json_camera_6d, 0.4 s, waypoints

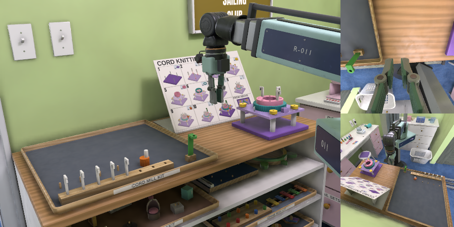R 147 -48 1035, 6 96 28, 86 -19 47, 13. Base. Camera 421, -5 -96 -28
{"arm": {"position": [0.147, -0.048, 1.035], "rotation": [-0.506, -0.217, 0.835, 0.860, -0.194, 0.471], "gripper": 0.013}, "base": [0.000, 0.000, 0.000]}

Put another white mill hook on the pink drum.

{"arm": {"position": [0.017, 0.008, 0.952], "rotation": [-0.519, -0.213, 0.828, 0.853, -0.186, 0.487], "gripper": 0.013}, "base": [0.000, 0.000, 0.000]}
